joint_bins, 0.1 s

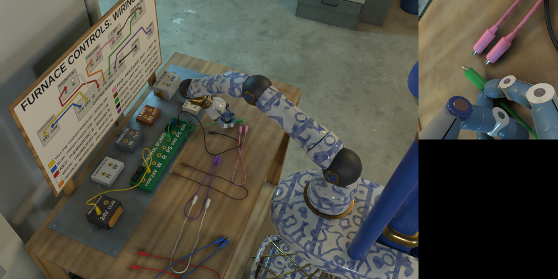R joints 18 67 5 60 -32 91 -31, 487 -242 855, -63 -31 -71, 64 32 -70, 12, tips 0 28 102, 6 1 141, -8 0 141. Torso joints 537. Base. Camera 127 798 2071, 26 -58 -77, -91 -42 1

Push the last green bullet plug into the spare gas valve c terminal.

128 128 128 128 128 128 128 15 128 128 128 128 127 127 127 128 128 128 128 128 128
